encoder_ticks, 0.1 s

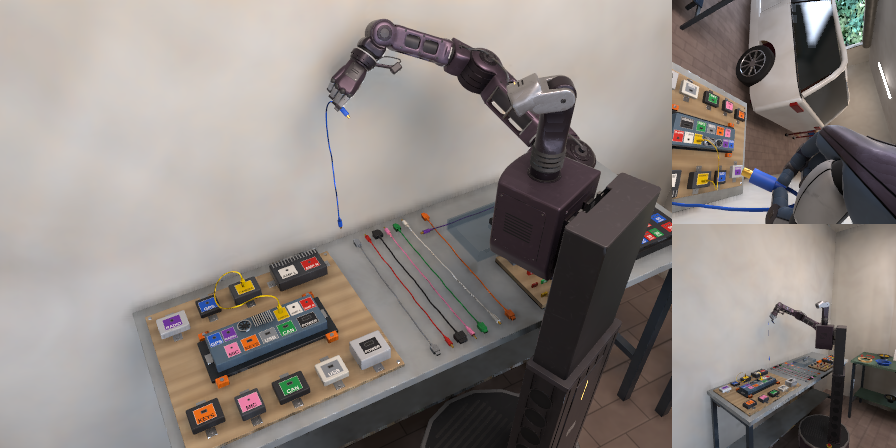R joints 116 9 -85 54 133 -69 -74, 551 110 532, 44 27 -86, -41 91 7, 0, tips 14 30 91, 16 44 92, 6 38 53, -8 36 47, -18 36 43. Torso joints 771. Base. Camera -410 1026 1311, 56 -51 -65, -71 -70 -6
3366,2154,1086,2667,3557,1258,1205,0,14,30,91,16,44,92,6,38,53,-8,36,47,-18,36,43,771,0,0,2048

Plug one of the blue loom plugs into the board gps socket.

3366,2153,1086,2668,3557,1259,1206,0,15,37,88,17,38,89,6,38,53,-9,36,46,-18,35,43,771,22,59,2090
